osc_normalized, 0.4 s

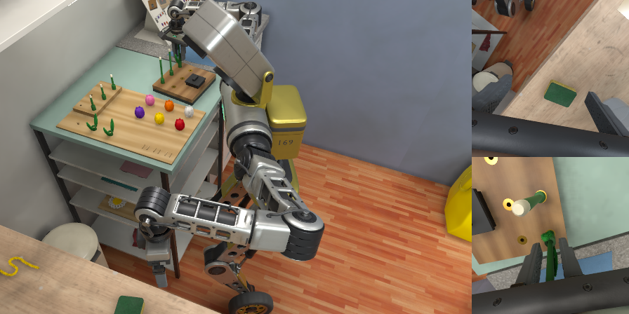R 244 -583 86, 0 0 -100, 84 -55 0, 26. L 291 431 209, 0 0 -100, 0 100 0, 110. Base. Camera 211 889 1056, -11 -67 -74, -99 11 5

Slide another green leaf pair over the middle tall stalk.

[0.001, -0.001, 0.287, 0.000, 0.000, 0.000, 0.52, 0.000, 0.000, 0.000, 0.000, 0.000, 0.000, -1.00, 0.000, 0.000, 0.000]
